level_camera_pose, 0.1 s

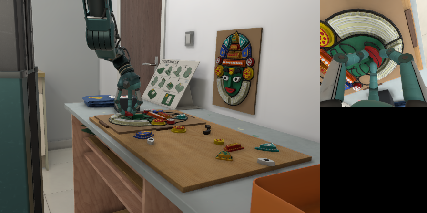R -123 238 1158, -1 100 0, -86 -1 51, 27, tips 0 -22 152, 20 12 152, -18 10 152. Base. Camera 302, 1 18 98, 100 -3 0
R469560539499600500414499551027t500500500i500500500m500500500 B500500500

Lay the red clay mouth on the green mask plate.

R470560539500600500414500551012t500502499i494496497m503499499
